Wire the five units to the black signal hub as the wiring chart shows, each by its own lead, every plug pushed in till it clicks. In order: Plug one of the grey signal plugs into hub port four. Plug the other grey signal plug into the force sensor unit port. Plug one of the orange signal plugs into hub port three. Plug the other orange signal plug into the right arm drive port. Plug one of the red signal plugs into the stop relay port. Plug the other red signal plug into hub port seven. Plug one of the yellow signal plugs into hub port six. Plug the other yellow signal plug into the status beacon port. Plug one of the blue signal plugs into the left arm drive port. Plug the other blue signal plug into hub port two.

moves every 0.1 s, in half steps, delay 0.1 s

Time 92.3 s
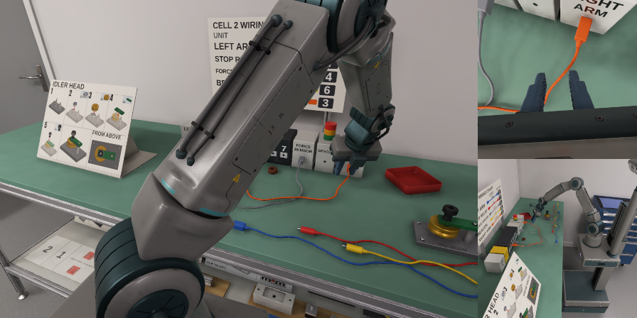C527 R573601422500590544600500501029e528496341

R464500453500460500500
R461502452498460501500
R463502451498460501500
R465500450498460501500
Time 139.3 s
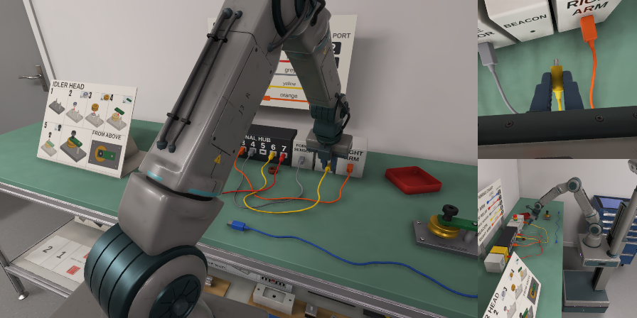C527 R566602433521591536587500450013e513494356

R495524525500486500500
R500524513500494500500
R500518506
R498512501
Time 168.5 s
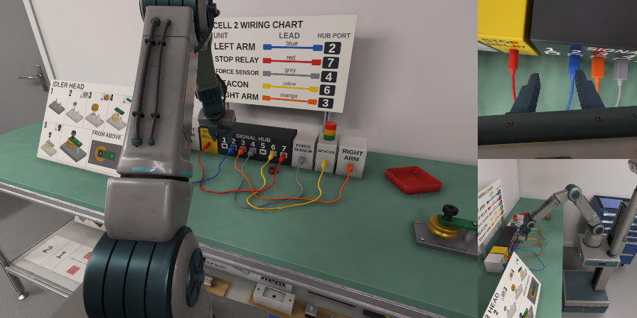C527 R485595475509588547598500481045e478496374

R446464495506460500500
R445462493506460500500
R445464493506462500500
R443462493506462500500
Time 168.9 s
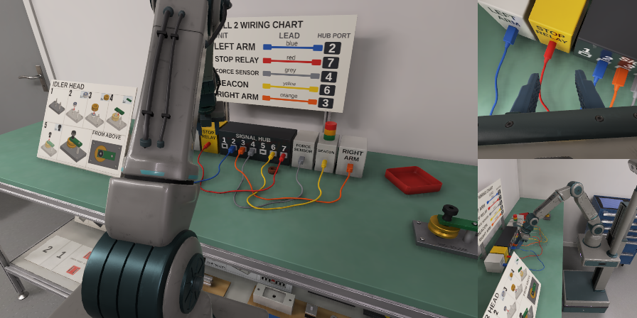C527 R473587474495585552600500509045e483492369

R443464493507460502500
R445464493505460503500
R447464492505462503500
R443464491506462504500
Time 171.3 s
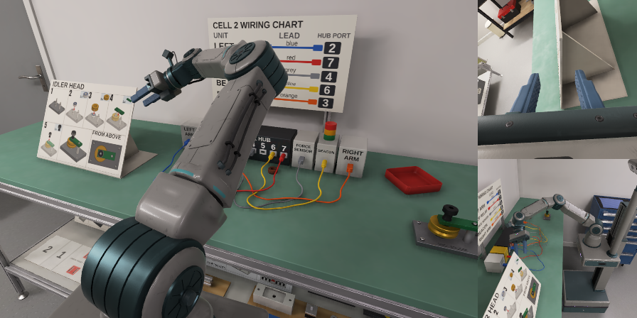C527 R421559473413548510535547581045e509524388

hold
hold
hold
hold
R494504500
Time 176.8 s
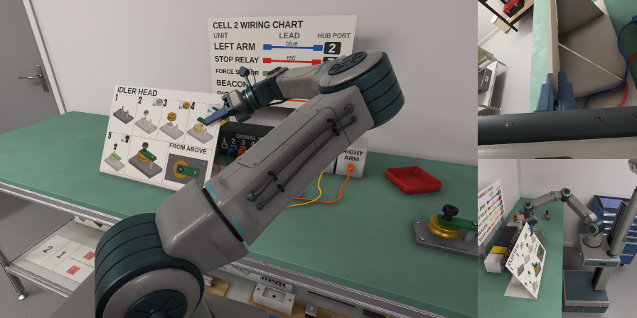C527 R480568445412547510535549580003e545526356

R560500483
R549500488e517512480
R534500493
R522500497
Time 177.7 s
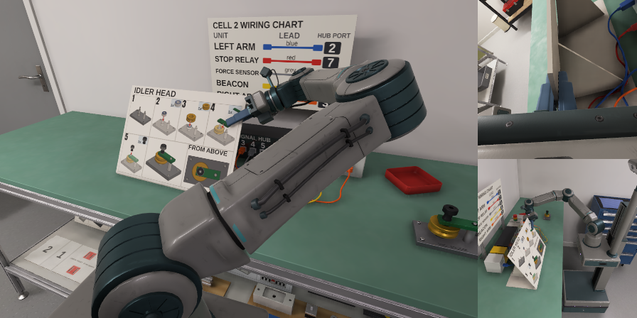C527 R493568441412547510536549580003e550528349

R502500499502500499540
R502500499502500499540
R498500501500500500510
R500500500
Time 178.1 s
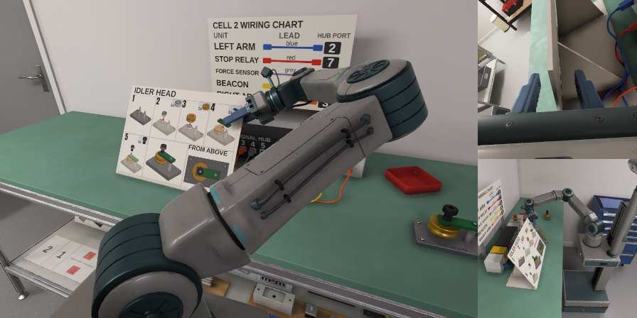C527 R494568441412547511536548580045e550528349

R508496499
R518490498
R532480496502500499500
R544476494503498497500
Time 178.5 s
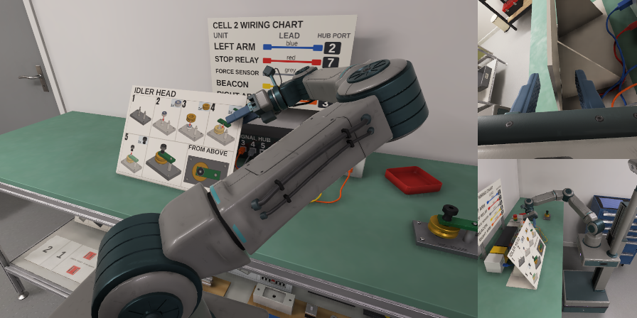C527 R496566441412547511536549580045e550527349

R547474495503498491500
R541478497505496482500
R528484497508494474500
R520490498511494469500
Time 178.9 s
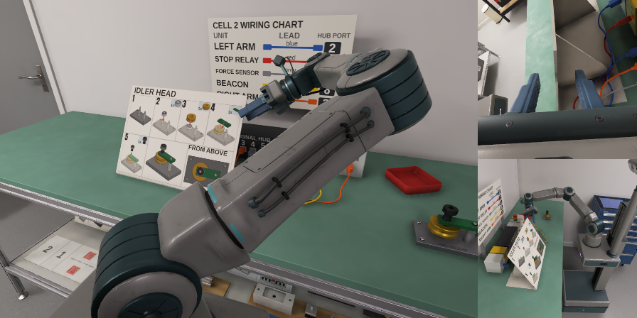C527 R505562440417554511538543582045e549524347

R516492499510494467500
R516492499510492465500
R515492499512492465500
R515492501512494465500
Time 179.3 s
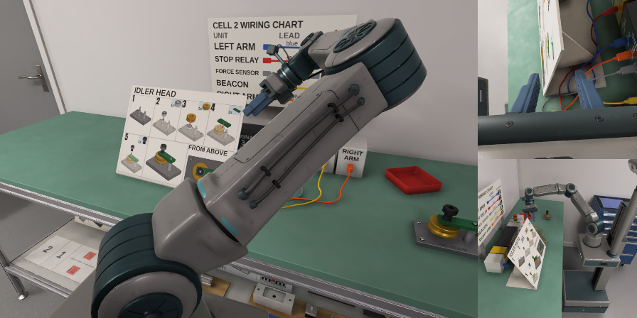C527 R509560440431572512542527587045e544516346

R516490499512494465500
R518490498512494465500
R520488491510494467500
R526484483508494472500
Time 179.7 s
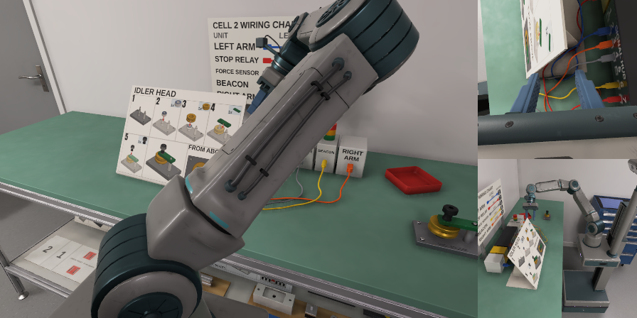C527 R512558439450585516543508590045e538506344

R531482473506496481500
R534482468505498488500
R527484468e502490468
R519488475
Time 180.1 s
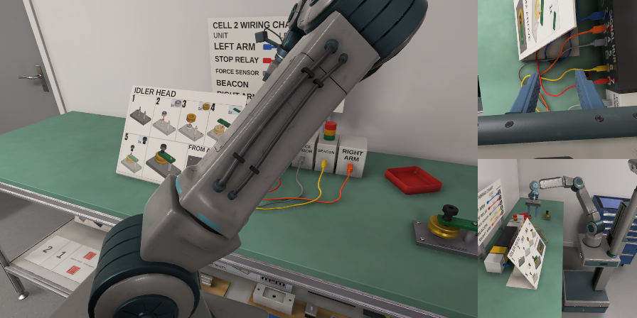C527 R518555434461590518541499591045e534500337

R510494486
hold
hold
hold
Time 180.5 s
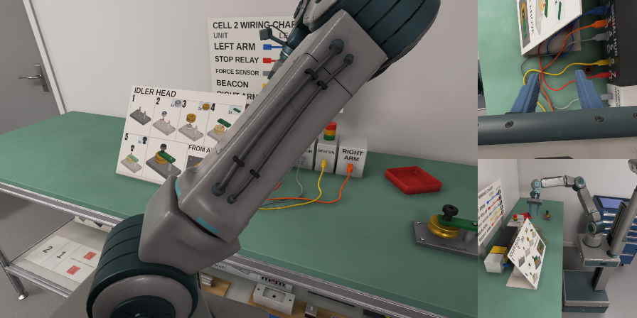C527 R520553431461590518541499591045e535499334

hold
hold
hold
hold
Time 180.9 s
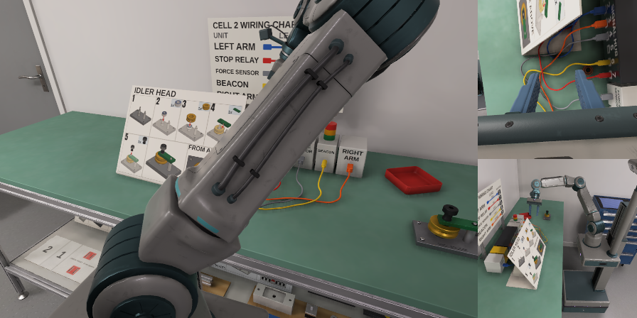C527 R520554431461590518541499591045e535499334

hold
hold
hold
hold
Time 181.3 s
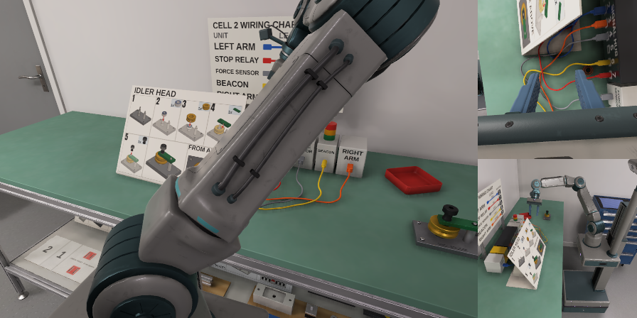C527 R520554431461590518541499591045e535499334

done
